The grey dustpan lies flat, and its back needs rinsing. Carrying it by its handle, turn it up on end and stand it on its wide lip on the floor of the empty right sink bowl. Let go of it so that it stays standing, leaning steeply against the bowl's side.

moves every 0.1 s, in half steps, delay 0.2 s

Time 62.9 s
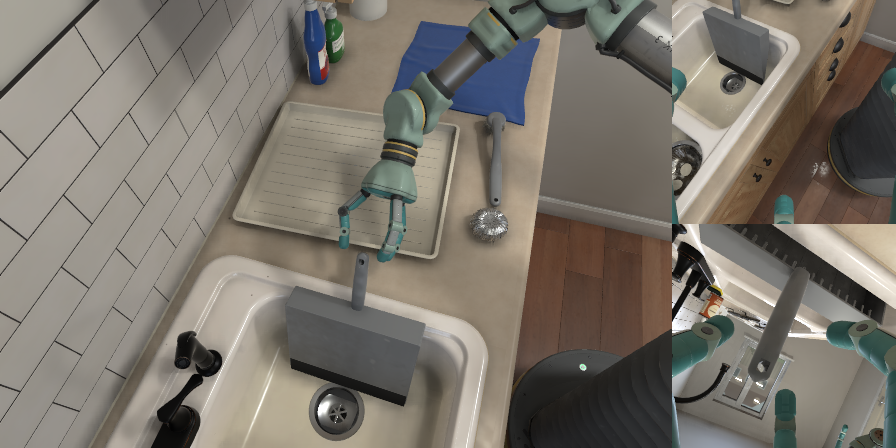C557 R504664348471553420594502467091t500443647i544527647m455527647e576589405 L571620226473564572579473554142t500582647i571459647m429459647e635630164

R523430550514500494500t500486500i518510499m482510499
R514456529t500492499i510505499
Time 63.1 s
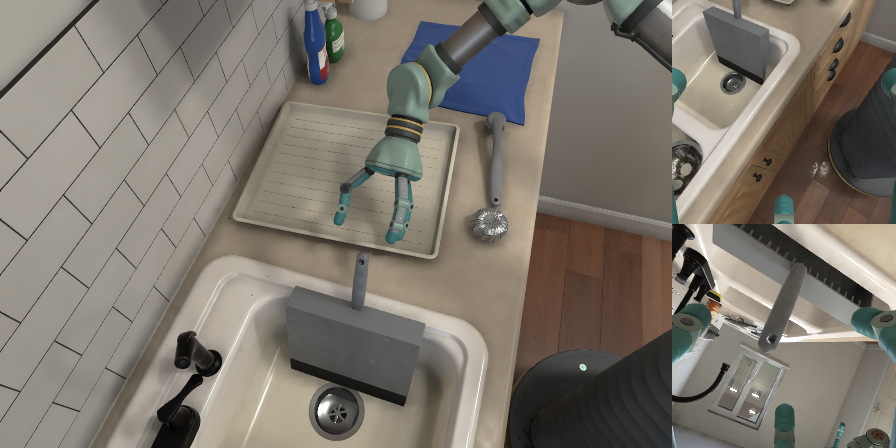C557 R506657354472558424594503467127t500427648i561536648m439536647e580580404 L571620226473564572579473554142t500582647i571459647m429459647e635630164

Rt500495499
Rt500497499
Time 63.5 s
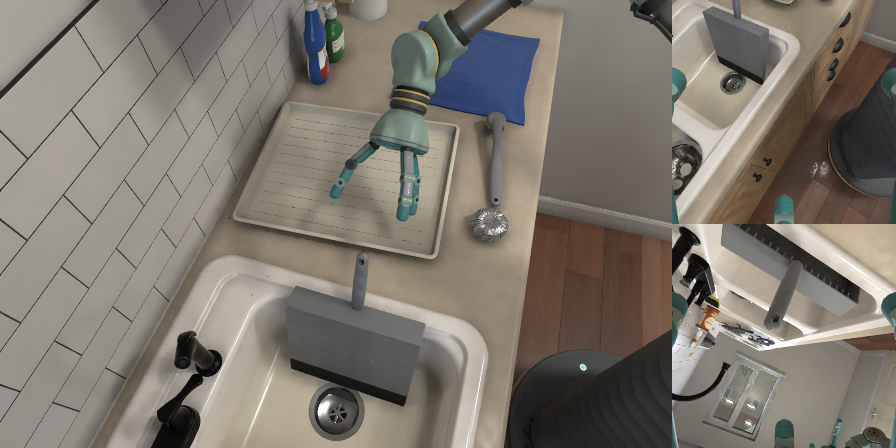C557 R508652357473561426594502467142t500417646i571541646m429541646e582575403 L571620226473564572579473554142t500582647i571459647m429459647e635630164

hold
hold
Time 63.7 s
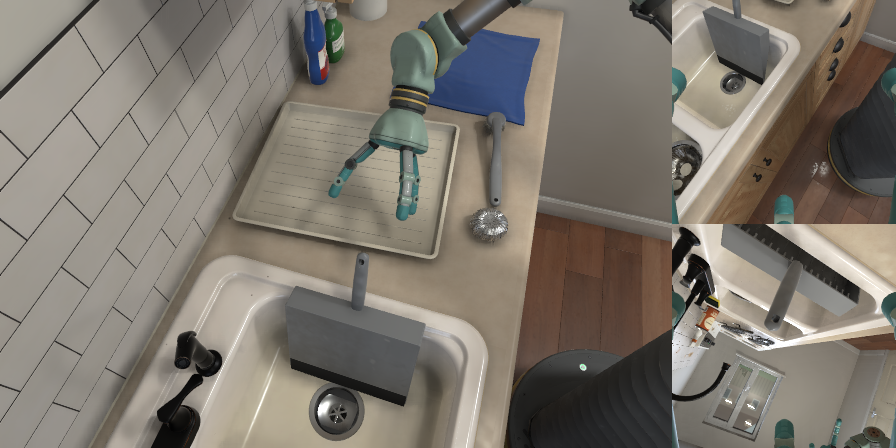C557 R507652358473561426594502467142t500418647i571541646m429541646e582575403 L571620226473564572579472554142t500582647i571459647m429459647e635630164

hold
R505496497
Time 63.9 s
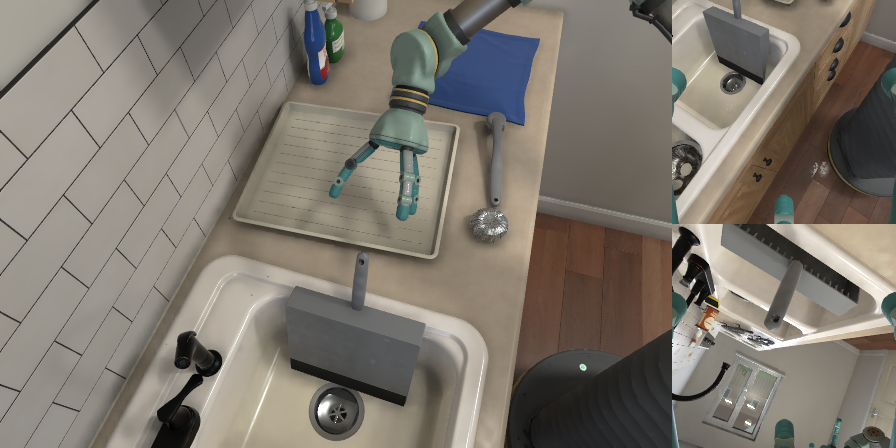C557 R508652357473561426594502467142t500418646i571541646m429541646e582575403 L571620226473564572579473554142t500582647i571459647m429459647e635630164

hold
hold
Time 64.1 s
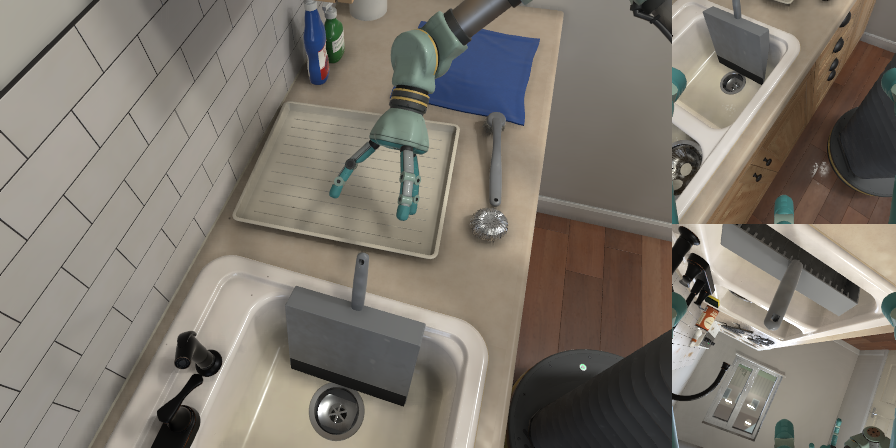C557 R508652357473561426595502467142t500418646i571541646m429541646e582575403 L571620226473564572579473554142t500582647i571459647m429459647e635630164

hold
hold
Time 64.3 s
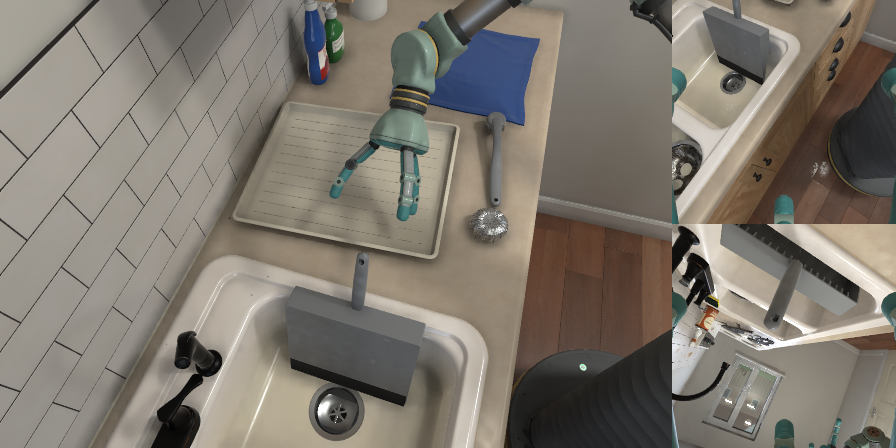C557 R508652357473561426595502467142t500418646i571541646m429541646e582575403 L571620226473564572579473554142t500582647i571459647m429459647e635630164

hold
hold
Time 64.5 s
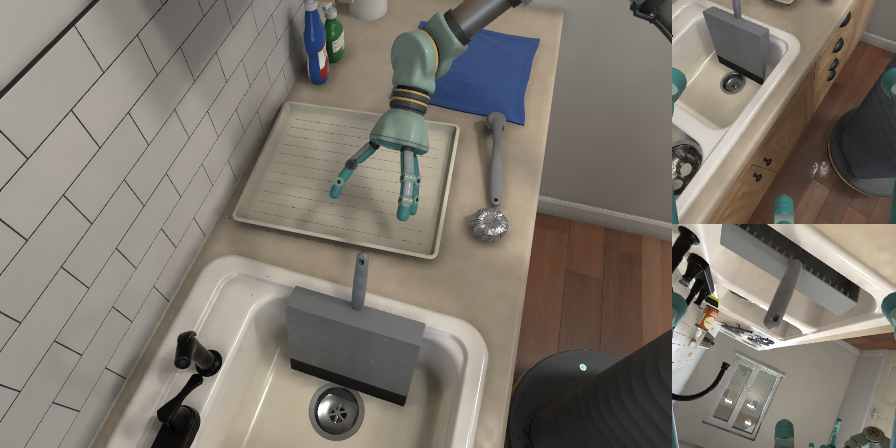C557 R508652357473561426595502467142t500418646i571541646m429541646e582575403 L571620226473564572579473554142t500582647i571459647m429459647e635630164

hold
hold
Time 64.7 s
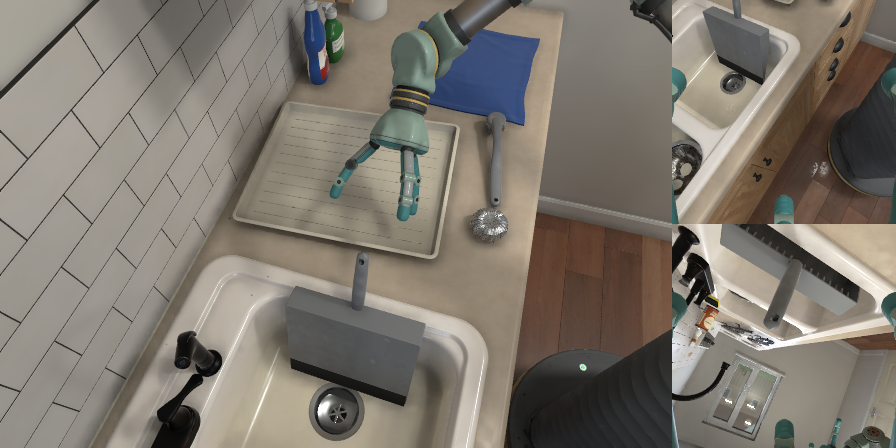C557 R508652357473561426595502467142t500418646i571541646m429541646e582575403 L571620226473564572579473554142t500582647i571459647m429459647e635630164

done
